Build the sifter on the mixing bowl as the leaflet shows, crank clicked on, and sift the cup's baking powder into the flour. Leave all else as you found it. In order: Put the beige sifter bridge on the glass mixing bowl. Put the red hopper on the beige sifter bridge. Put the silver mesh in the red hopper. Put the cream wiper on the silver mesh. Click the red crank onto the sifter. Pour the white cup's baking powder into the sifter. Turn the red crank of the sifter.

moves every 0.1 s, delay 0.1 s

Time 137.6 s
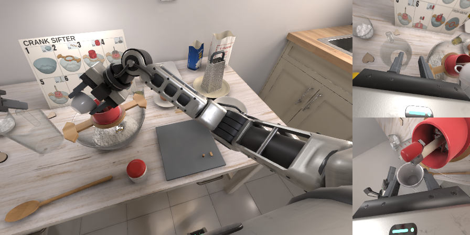C549 R425576324418555486557581486058e530575301 L381575320489578562598500518040e369548218 E484550

R506503491520484494500
R506503490520484495500
R508503491520484496500
R514499495517486497500
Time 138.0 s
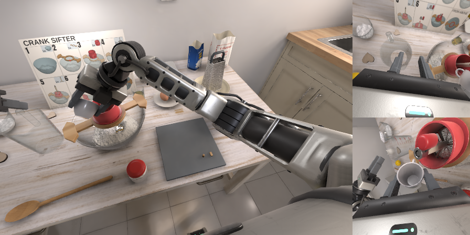C549 R428578320427567486563573524058e530570305 L381575320489578562598500518040e369548218 E484550

R521495499514489498500
R529487504509493499500
R536482509505497499500
R541477513
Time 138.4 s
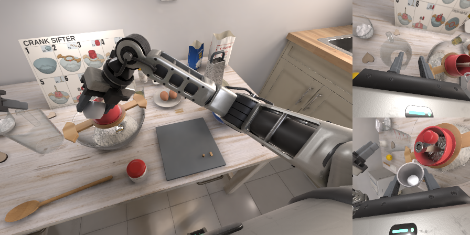C549 R437576319432572489560563549058e537567308 L381575320489578562598500518040e369548218 E484550

R543475515
R545476516501500500500
R547481517502501500500
R549487518504502499500e536497498
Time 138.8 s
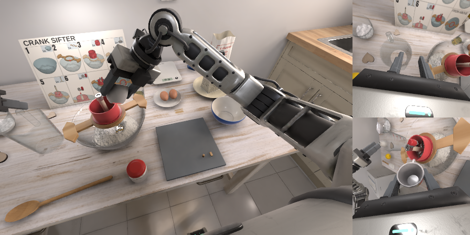C549 R455566325432573491559561552058e551564311 L381575320489578562598500518040e369548218 E484550

R550493519506502498500
R551497519507503498500
R552499519507504498500
R552500520508504498500
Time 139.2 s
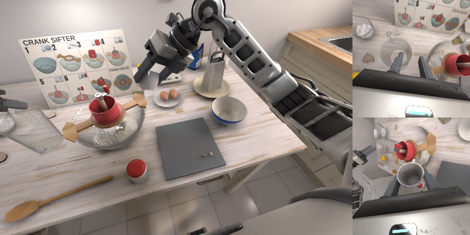C549 R477562333434575500562556555058e568562309 L381575320489578562598500518040e369548218 E484550

R552500520509503498500
R552500520508503498500
R552500520508503498500
R552500520509503498500
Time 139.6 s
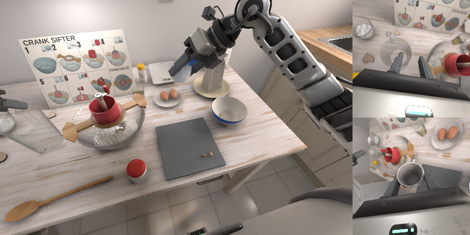C549 R499562341436576512567547558058e586559302 L381575320489578562598500518040e369548218 E484550

R552500519509504498500
R552500520508504498500e530491474
R552500520508503498500e527490474
R552500520508503498500e526487474
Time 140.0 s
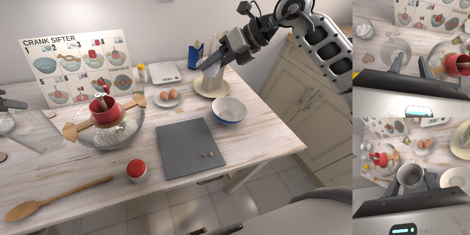C549 R522562350439575525571538560058e600555291 L381575320489578562598500518040e369548218 E484550

R552500519509504498500e524486474
R549505518509504498500
R545512517508503498500
R539523515508503498500
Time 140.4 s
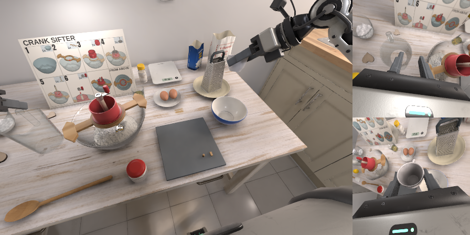C549 R544562358442572538575528560058e610550280 L381575320489578562598500518040e369548218 E484550

R534533513508504498500e508505478
R530541512508504498500e503516480
R527546511508503498500
R526548510508503498500
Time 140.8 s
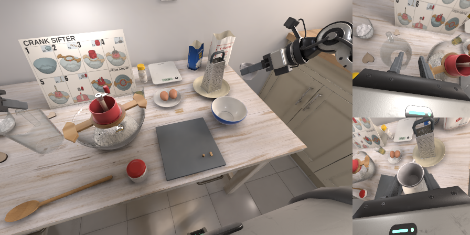C549 R559576364446569549578519560058e614551271 L381575320489578562598500518040e369548218 E484550

R524544509507504499500
R515528505505503499500
R505510502502501499500
hold
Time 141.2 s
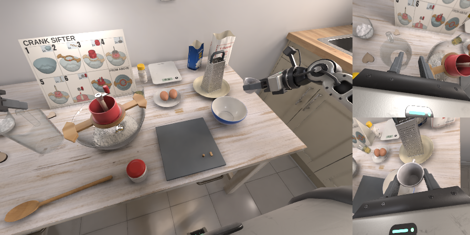C549 R569593368450564558581511558058e612561265 L381575320489578562598500518040e369548218 E484550

hold
hold
hold
R511519504503501500500
R521538508507502499500
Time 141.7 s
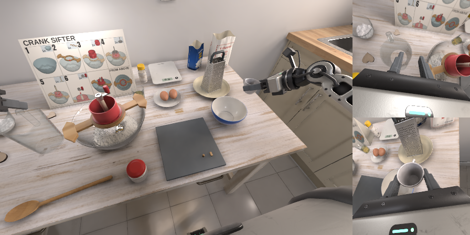C549 R569593368450564558581511558058e612560265 L381575320489578562598500518040e369548218 E484550

R525548509508503499500
R524544509507504498500
R519538508506503498500
R514532505504502499500
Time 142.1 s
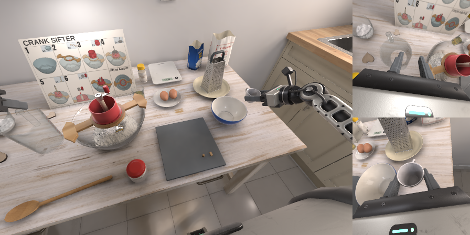C549 R577609371453559565583505556058e606571263 L381575320489578562598500518040e369548218 E484550

R508524503503501499500
R503517501
R501510500
R500505500
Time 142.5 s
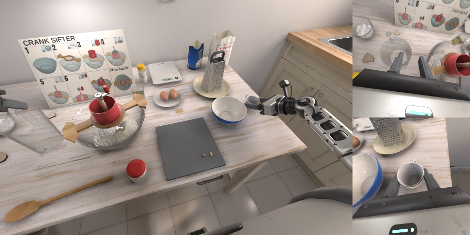C549 R582622373455556570584500554058e601577264 L381575320489578562598500518040e369548218 E484550

R500502500
R500501500500500500530
hold
hold
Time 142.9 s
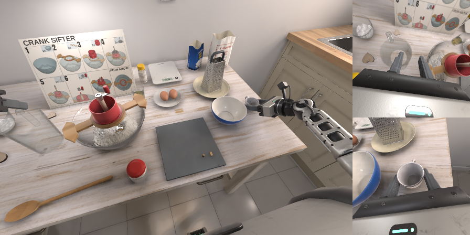C549 R583623373455556570584500554073e600578264 L381575320489578562598500518040e369548218 E484550

hold
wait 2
R501496499 L506499502498500500500
R502491497 L514498505495500499500
R504484495 L526497510491500498500
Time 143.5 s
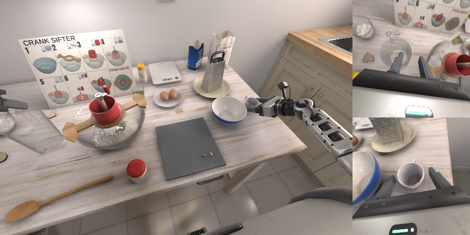C549 R583623373455556570584500554088e601578264 L382574320489579561598500518040e369549220 E484550

R505479492 L536497514488500498500
R509472487e515486485 L545495517485500498500
R511469483e516484480 L549494517483500497500
R512470481e515484480 L552493517483500497500e529491562
